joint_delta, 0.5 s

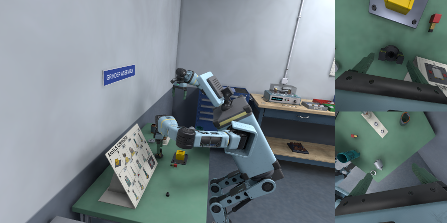R joints 160 45 -93 80 -67 115 -19, 520 -309 332, 0 1 -100, 86 -51 0, 110. L joints 131 35 -95 93 -84 89 -120, 559 174 68, -1 0 -100, -4 100 0, 90. Torso joints 293. Base. Camera 293 1482 755, 17 -94 -30, -98 -19 7

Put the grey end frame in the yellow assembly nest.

R504498501495501504499500 L476499478505473466505500 T496 B500500500
